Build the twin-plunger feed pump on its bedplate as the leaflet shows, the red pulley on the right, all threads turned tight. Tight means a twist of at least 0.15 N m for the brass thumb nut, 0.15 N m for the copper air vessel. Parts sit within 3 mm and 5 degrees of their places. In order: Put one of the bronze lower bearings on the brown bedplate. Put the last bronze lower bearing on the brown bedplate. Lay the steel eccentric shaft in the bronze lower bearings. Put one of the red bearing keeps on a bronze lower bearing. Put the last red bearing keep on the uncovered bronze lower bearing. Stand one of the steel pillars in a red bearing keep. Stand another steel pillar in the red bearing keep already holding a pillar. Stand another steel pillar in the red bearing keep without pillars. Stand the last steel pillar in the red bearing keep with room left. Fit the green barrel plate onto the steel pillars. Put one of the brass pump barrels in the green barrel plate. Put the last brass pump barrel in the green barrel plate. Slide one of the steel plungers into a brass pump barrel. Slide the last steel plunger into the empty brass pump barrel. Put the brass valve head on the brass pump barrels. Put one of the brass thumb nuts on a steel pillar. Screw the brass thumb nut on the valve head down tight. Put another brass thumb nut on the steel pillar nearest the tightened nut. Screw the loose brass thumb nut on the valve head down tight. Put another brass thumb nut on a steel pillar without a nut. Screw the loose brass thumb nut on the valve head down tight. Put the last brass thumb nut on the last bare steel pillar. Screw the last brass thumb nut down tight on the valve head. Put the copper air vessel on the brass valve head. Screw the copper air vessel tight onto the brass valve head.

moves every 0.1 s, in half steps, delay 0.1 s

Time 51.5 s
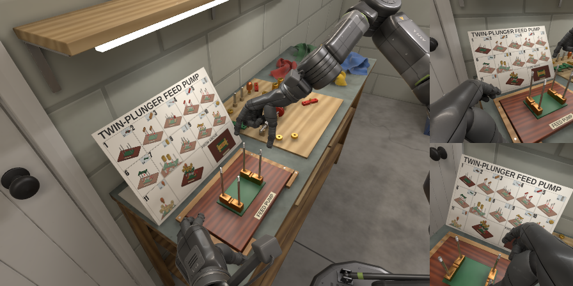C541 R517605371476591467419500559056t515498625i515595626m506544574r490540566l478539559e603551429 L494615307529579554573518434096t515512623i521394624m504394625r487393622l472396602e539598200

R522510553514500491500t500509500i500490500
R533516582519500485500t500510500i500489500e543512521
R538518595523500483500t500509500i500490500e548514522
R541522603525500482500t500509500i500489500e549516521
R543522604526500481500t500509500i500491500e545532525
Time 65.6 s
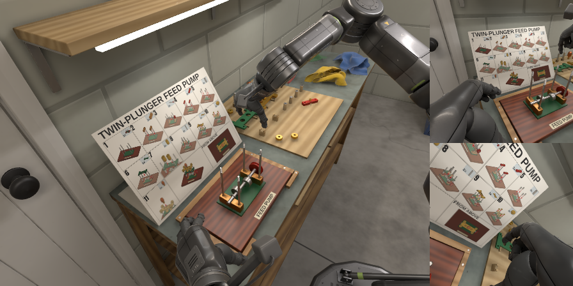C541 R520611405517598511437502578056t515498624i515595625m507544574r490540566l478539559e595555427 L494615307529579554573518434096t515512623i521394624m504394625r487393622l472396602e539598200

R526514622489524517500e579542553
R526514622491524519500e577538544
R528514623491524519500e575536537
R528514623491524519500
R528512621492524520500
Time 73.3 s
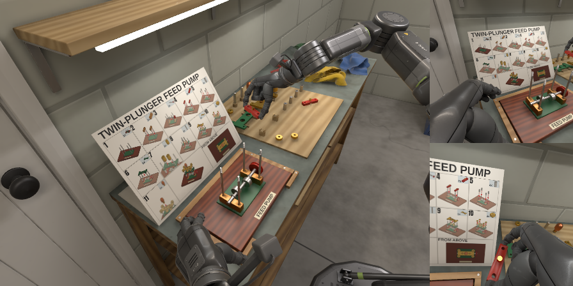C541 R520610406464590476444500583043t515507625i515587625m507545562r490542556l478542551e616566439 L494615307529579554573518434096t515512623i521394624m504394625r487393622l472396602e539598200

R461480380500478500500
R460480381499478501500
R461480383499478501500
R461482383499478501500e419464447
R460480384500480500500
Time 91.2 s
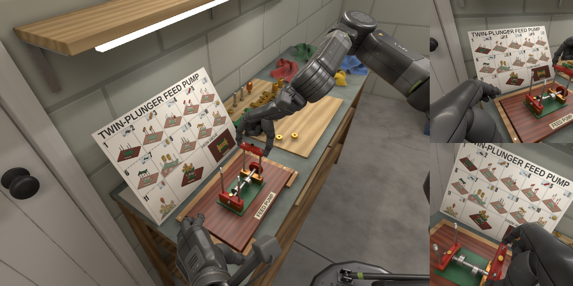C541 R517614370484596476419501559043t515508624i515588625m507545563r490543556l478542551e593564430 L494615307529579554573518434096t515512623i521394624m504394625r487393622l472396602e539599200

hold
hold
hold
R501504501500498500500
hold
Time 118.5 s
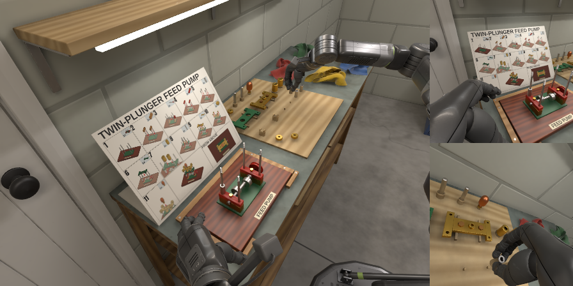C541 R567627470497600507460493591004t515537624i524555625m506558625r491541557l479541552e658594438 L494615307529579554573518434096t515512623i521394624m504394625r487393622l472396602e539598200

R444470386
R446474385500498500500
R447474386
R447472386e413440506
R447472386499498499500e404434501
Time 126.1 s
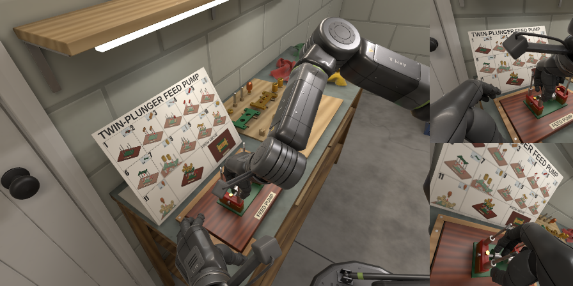C541 R506619344500600506455494589023t515528624i524566625m506566625r490541566l478539560e560552382 L494615307529579554573518434096t515512623i521394624m504394625r487393622l472396602e539598200

R517398529
R537432566
R552470600
R560488615e562486601
R561494616500502500500
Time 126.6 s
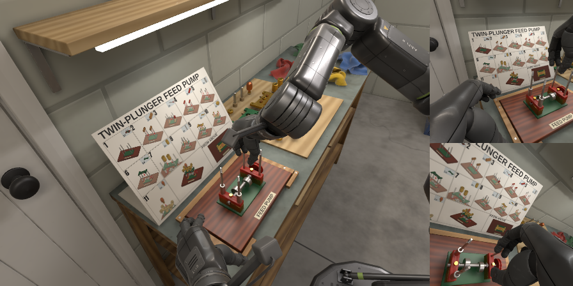C541 R514605360500600506455494589023t515528624i524566625m506566625r490541566l478539560e571544397 L494615307529579554573518434096t515512623i521394624m504394625r487393622l472396602e539598200

R561496614
R561496614501502501500
R561496614e589510590
R561498614
R561500614500502500500
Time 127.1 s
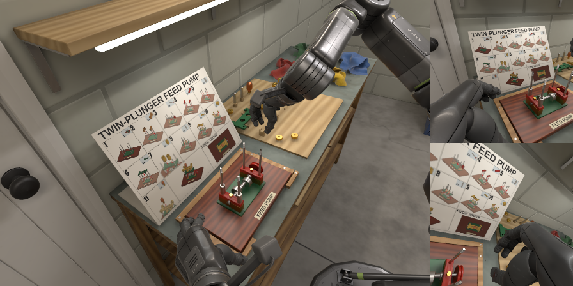C541 R528604387499600506456494589023t515528624i524566625m506566625r490541566l478539560e591546420 L494615307529579554573518434096t515512623i521394624m504394625r487393622l472396602e539598200

R560502615
R561506614e605546569
R561506614500502500500e609550559
R561510614e610558552
R560512612501502501500
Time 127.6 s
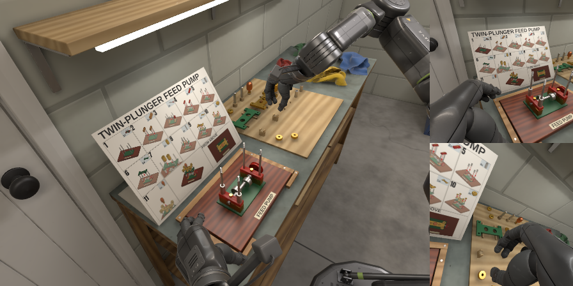C541 R541606411498600506457494590023t515528624i524566625m506566625r490541566l478539560e612554434 L494615307529579554573518434096t515512623i521394624m504394625r487393622l472396602e539598200

R560514612
R560516612
R558518611
R558520611501502501500
R560522609
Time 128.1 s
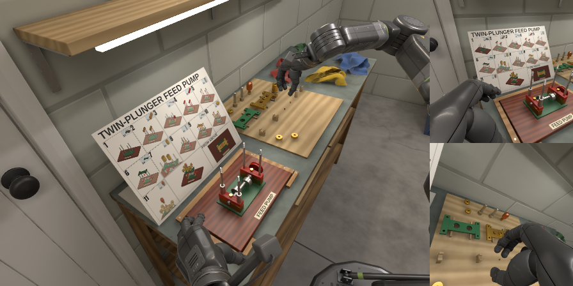C541 R556611441498600506458494590023t515528624i524566625m506566625r490541566l478539560e641578442 L494615307529579554573518434096t515512623i521394624m504394625r487393622l472396602e539598200

R561524608
R561524611501502499500
R560526609
R558524608501502501500
R557530607e543554480
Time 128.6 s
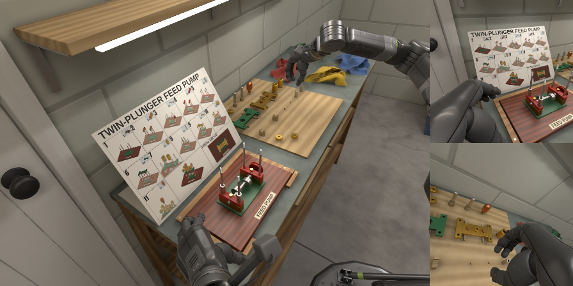C541 R569617465498600506458494591023t515528624i524566625m506566625r490541566l478539560e655592440 L494615307529579554573518434096t515512623i521394624m504394625r487393622l472396602e539598200

R555534602
R546546586501502501500
R535554565
R521558539
R511556518
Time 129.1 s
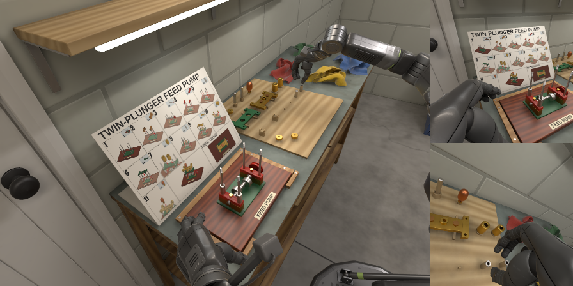C541 R580629487497600506459493591023t515528624i524566625m506566625r490541566l478539560e663602435 L494615307529579554573518434096t515512623i521394624m504394625r487393622l472396602e539598200

R506544505e508512494
Re503510497
hold
R500496497
hold
R499500499
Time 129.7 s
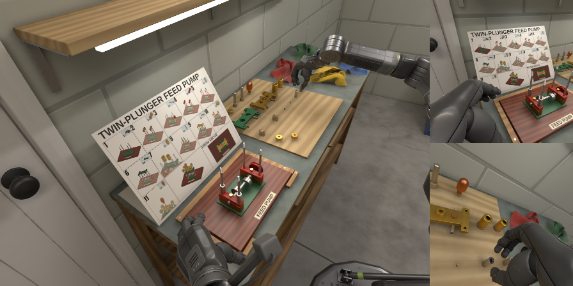C541 R581635488497600506460493591023t515528624i524566625m506566625r490541566l478539560e665603434 L494615307529579554573518434096t515512623i521394624m504394625r487393622l472396602e539598200

R494510503
R492520506
R495526506
R496526502
R500526500
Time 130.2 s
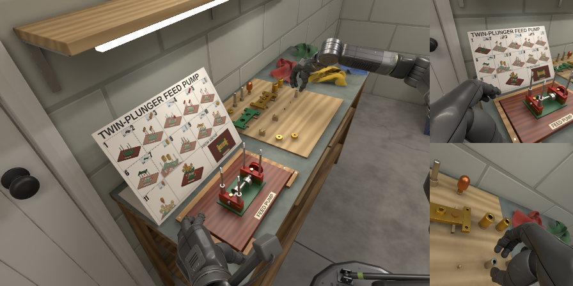C541 R579639489497600506460493591023t515528624i524566625m506566625r490541566l478539560e664602435 L494615307529579554573518434096t515512623i521394624m504394625r487393622l472396602e539598200

R501524499
R501514499
hold
R500498497
hold
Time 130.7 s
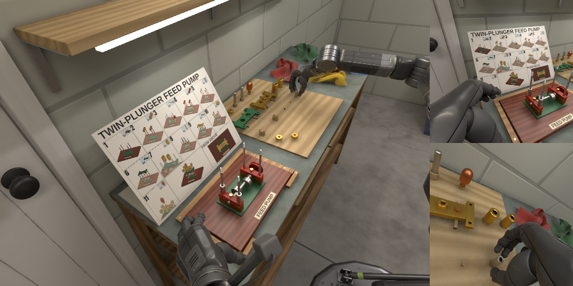C541 R579644489497600506460493591023t515528624i524566625m506566625r490541566l478539560e664602435 L494615307529579554573518434096t515512623i521394624m504394625r487393622l472396602e539598200

hold
hold
hold
R498496496
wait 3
Rt500502500i499497500m500498500
Rt500504500i499495500m500496500
Rt500504500i500495500m500496500
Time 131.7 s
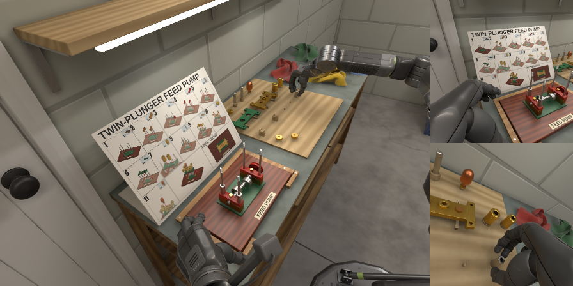C541 R579644489497600506460493591022t515528624i524566625m506566625r490541566l478539560e664602435 L494615307529579554573518434096t515512623i521394624m504394625r487393622l472396602e539598200

Rt500504500i500495500m500496500
Rt500504500i500495500m500496500
Ri500495500m500496500
Rt500504500i500494500m500496500
Rt500504500i500494500m500495500
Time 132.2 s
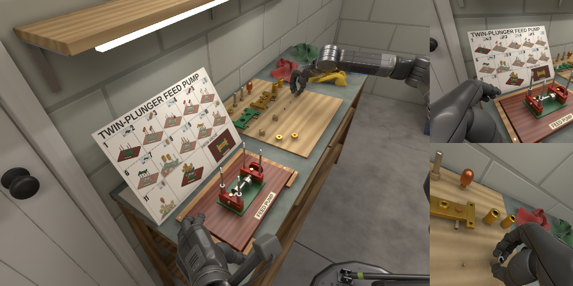C541 R579644489497600506460493591008t515534624i524557626m506559625r490541566l478539560e664602435 L494615307529579554573518434096t515512623i521394624m504394625r487393622l472396602e539598200

Rt500499500i500494500m500501500
Rt500504499i499498499m500499499l500500499
Rt501509497i499498498m500497498r500500498l501501498
Rr500500497l501500497
R503496497t502510497i499496497m500494498r500500497l501501497
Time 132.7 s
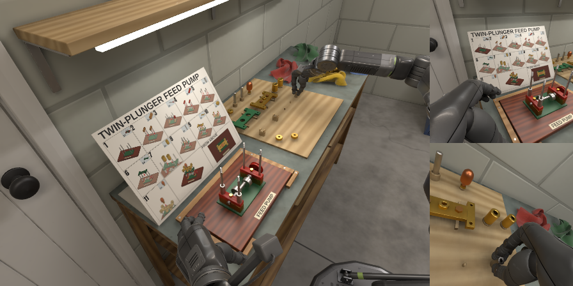C541 R579644489497600506460493591005t515536624i524553626m506558625r490541565l479539558e664602435 L494615307529579554573518434096t515512623i521394624m504394625r487393622l472396602e539598200

R503488497t501509498i499495498r500500497
R500478497t501508498r500500497l501500498
R500466497r500500497l500500498
R498456496
R495440487r500501497l500500498
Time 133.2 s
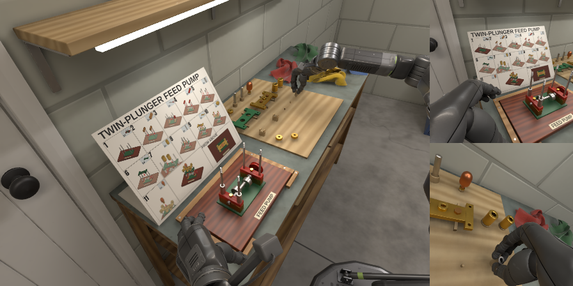C541 R579640489497600506460493591004t515536624i524553626m506558625r490540560l479540555e664602435 L494615307529579554573518434096t515512623i521394624m504394625r487393622l472396602e539598200

R486424474
R468428443r500501498l500501498
R451446417
R441462399499498499500t501509498m500494498r500501499
R439468395t501511497r500501499l500501499
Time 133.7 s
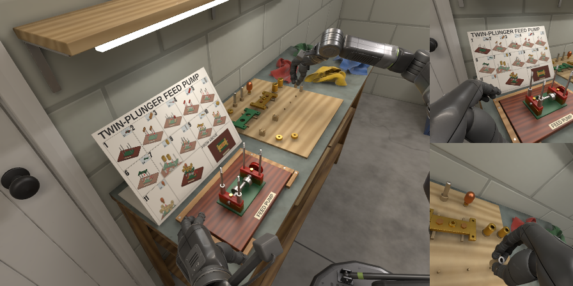C541 R574626480497600507460493591004t515536624i524553626m506557625r490541558l478541552e661598437 L494615307529579554573518434096t515512623i521394624m504394625r487393622l472396602e539598200

R439470392500498500500t501512496i499495498m499493497
R439470392i498494498r499501499
R439470392500498500500t501512496
R439470392e421434512
R440470393e418426506
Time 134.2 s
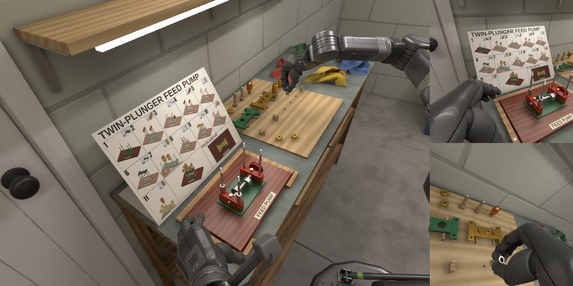C541 R557619452497600507458492591003t515537624i524553626m505557626r490543556l478542551e644583442 L494615307529579554573518434096t515512623i521394624m504394625r487393622l472396602e539598200

R440470393500498500500e411420499
R440470393e405420491
R439470392e399424483
R439470392497498500500e397426473
R440470393
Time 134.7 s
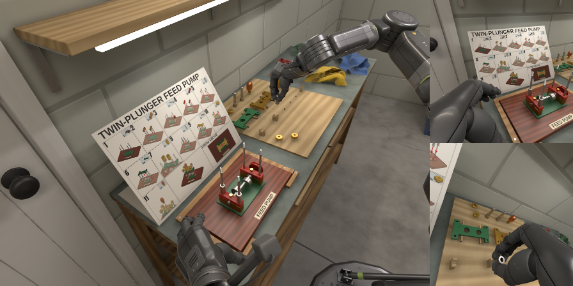C541 R544613429497600507458492590003t515537624i524554626m505557626r489543556l478542551e626568441 L494615307529579554573518434096t515512623i521394624m504394625r487393622l472396602e539598200

R440468393
R442470395500498500500
R440470393e400450440
R440470393e402452432
R440470393499498501500e408456423
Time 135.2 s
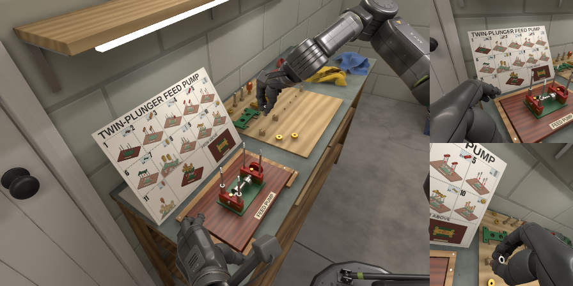C541 R528606401497600507456493590003t515537624i524553626m505557626r489543556l478542551e596551426 L494615307529579554573518434096t515512623i521394624m504394625r487393622l472396602e539598200

R442472395
R440474396t500511497m500492497
R445478403500498500500
R459498427
R477518454e463502460
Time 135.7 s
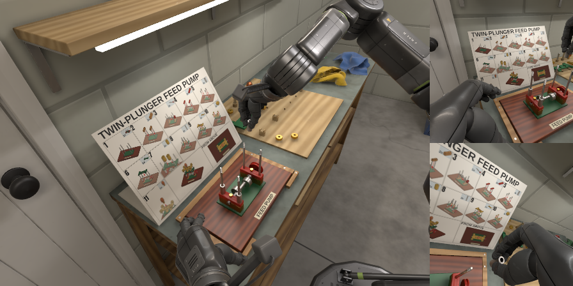C541 R513600377497600507455493589003t515537625i524553626m505557626r490543556l478542551e578546408 L494615307529579554573518434096t515512623i521394624m504394625r487393622l472396602e539598200

R492522482
Rt499508497i499496498m501495497
hold
Ri499496499
Ri499497499
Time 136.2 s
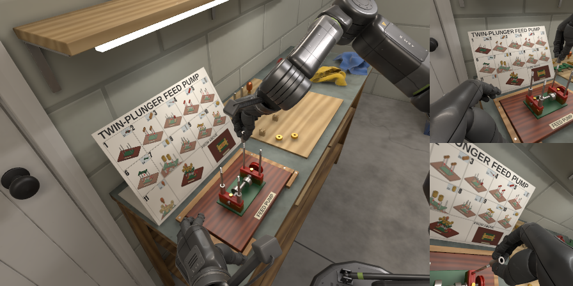C541 R511603373497600507455493589004t515536625i524553625m506557626r490543556l478542551e576547406 L494615307529579554573518434096t515512623i521394624m504394625r487393622l472396602e539598200

R501498501
hold
R503500506
hold
hold
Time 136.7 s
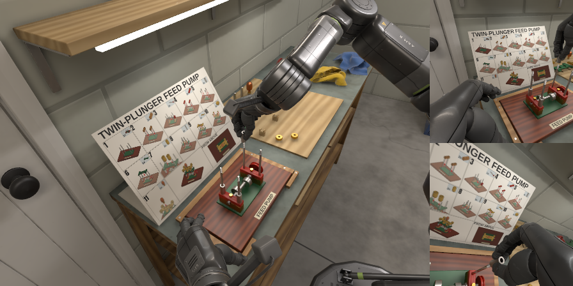C541 R511603373497600506455493589004t514536624i524553625m507557625r489543556l478542551e576547406 L494615307529579554573518434096t515512623i521394624m504394625r487393622l472396602e539598200

hold
R500502503498500496500
R500508506498500490500
R500512506
R502514504t501509497m499494497
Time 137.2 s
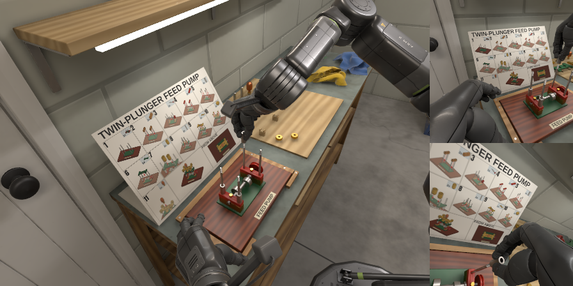C541 R511605374501600506455495589004t514536624i524553625m507557625r489543556l478542551e575547407 L494615307529579554573518434096t515512623i521394624m504394625r487393622l472396602e539598200

R503516500
R503516500
R503518500
R501518501
hold
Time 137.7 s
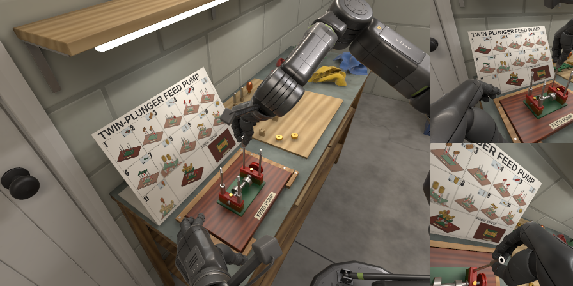C541 R511610374501600506455495589004t515536624i524554626m506557625r490543556l478542551e574550407 L494615307529579554573518434096t515512623i521394624m504394625r487393622l472396602e539598200

hold
hold
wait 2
R503518503
R503536503
R504552501e489518500
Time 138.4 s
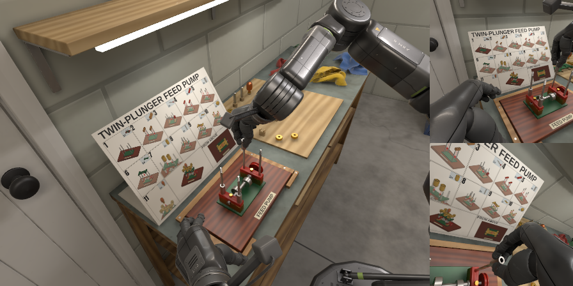C541 R511612374501600506455495589004t515536624i524554626m506557625r489543556l478542551e574551407 L494615307529579554573518434096t515512623i521394624m504394625r487393622l472396602e539598200

R503552500
R503552500
R501552501
R501544501
R501538501
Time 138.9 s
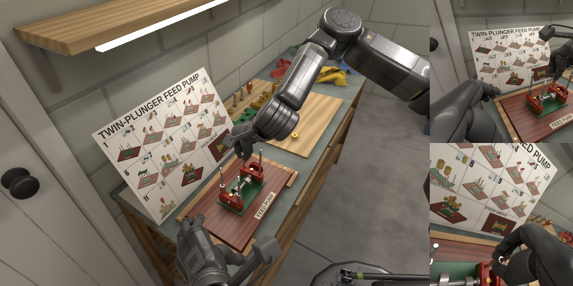C541 R511626374501600506455495589004t515536624i524553625m506557625r489543556l478542551e570557407 L494615307529579554573518434096t515512623i521394624m504394625r487393622l472396602e539598200

R504526501
R504520501
hold
R501502501
hold
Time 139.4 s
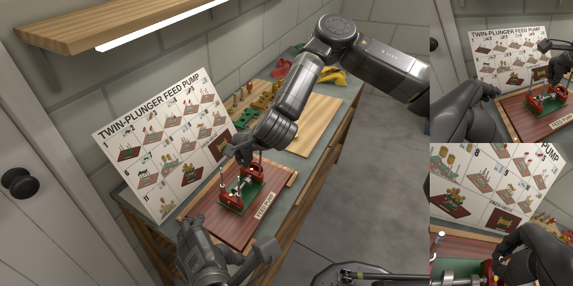C541 R511631374501600506455495589004t515536624i524554626m506557625r489543556l478542551e569560407 L494615307529579554573518434096t515512623i521394624m504394625r487393622l472396602e539598200

hold
Rt501504499i500498500m500497499
Rt501500500i500499500m500499500
Rt500499500i500501500m500501500
Rt500499500i500502500m500502500
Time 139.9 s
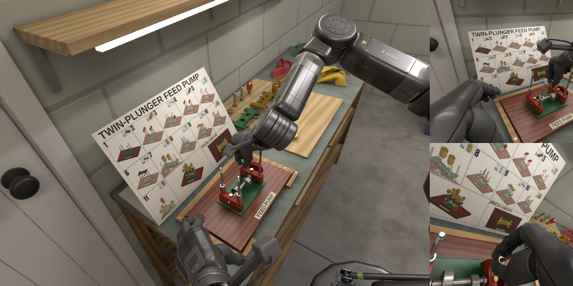C541 R511631374501600506455495589006t515535624i524554626m506558626r489543556l478542551e569560407 L494615307529579554573518434096t515512623i521394624m504394625r487393622l472396602e539598200

Rt500498500i500503500m500503500
Rt500497500i500503500m500503500
Rt500492500i500511500m500508500r500499502l501498502
Rt500494500m500506500r500498506l501498503
Rr500499505l501498505
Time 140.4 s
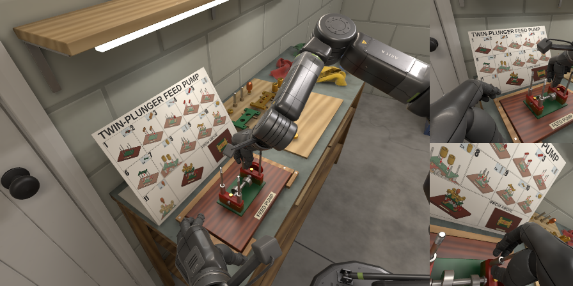C541 R511631374501600506455495589022t515528624i524564626m506566625r490541559l479540553e569560407 L494615307529579554573518434096t515512623i521394624m504394625r487393622l472396602e539598200

Rl500499504
Rr500500502
Rr500500502l500500502
R501492501r500500502
R501480501r500500502l501500502
R501458501
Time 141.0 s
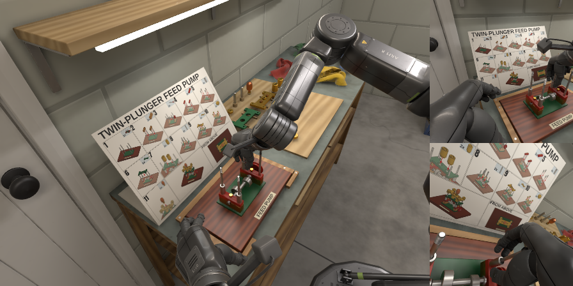C541 R511630374501600506455495589025t515527624i524567626m506567626r490541564l478539558e569560407 L494615307529579554573518434096t515512623i521394624m504394625r487393622l472396602e539598200

R504432501e518464501
R504408504r500499501l500500501e522454496
R504388504e530446497
R518404525r500499501
R539442561
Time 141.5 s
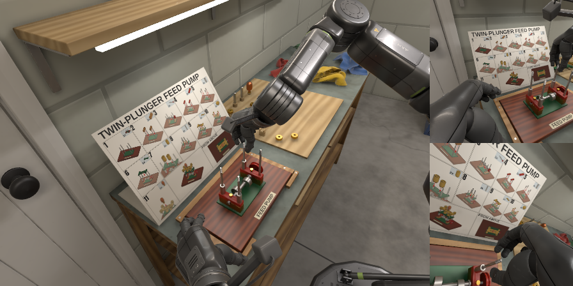C541 R512609375501600506455495589025t515527624i524567626m506567626r490540566l478539560e575549408 L494615306529579554573518434096t515512623i521394624m504394625r487393622l472396602e539598200

R561484594
R567506608e586516584
R568512609499502501500e591520578
R567512605
R567512605501502501500
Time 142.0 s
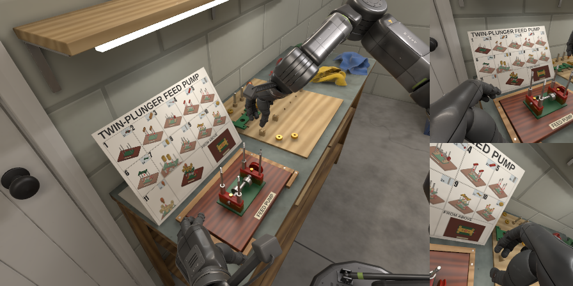C541 R525608396501600505455496589025t515527624i524567626m506567626r490540566l478539560e591551423 L494615307529579554573518434096t515512623i521394624m504394625r487393622l472396602e539598200

R568512606
R568514606501502501500e604548552
R568512606e608554545
R567512605e608560537
R568512606501502501500e607566528
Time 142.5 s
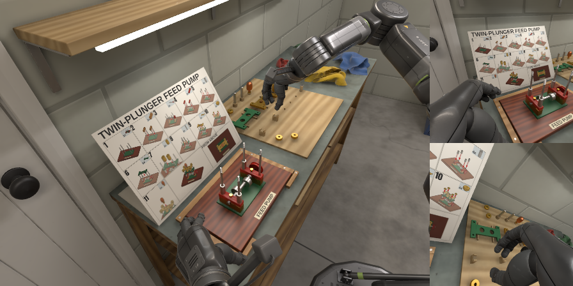C541 R542612424500600505456495590025t515527624i524567626m506567626r490540566l478539560e622565440 L494615307529579554573518434096t515512623i521394624m504394625r487393622l472396602e539598200

R568514606
R567512605
R567512605
R567512605501502501500
R568512603
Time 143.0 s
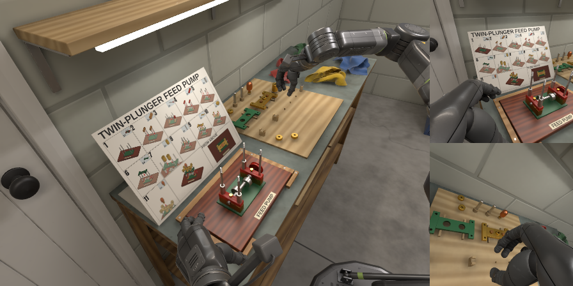C541 R558616450499600505457495590025t515527624i524567626m506567626r490540566l478539560e645583442 L494615307529579554573518434096t515512623i521394624m504394625r487393622l472396602e539598200

R568512603501502501500
R567510602501502501500e556562481
R567512605e545558481
R565512603501502501500
R565512603
